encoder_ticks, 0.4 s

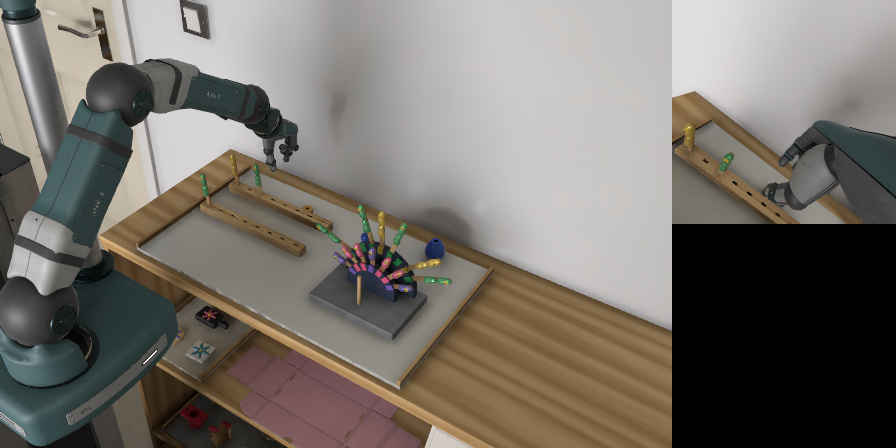R joints -95 38 86 19 8, -15 667 152, -9 0 -100, 4 100 0, 16, tips 15 25 125, 15 69 126, 6 44 74. Torso joints 596. Base. Camera 893 -406 1075, -45 64 -62, 82 58 0
971,2479,3025,2262,2145,16,15,25,125,15,69,126,6,44,74,596,0,0,2048

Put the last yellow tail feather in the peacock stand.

972,2479,3026,2262,2144,16,15,25,125,15,69,126,6,44,74,596,-91,0,2050
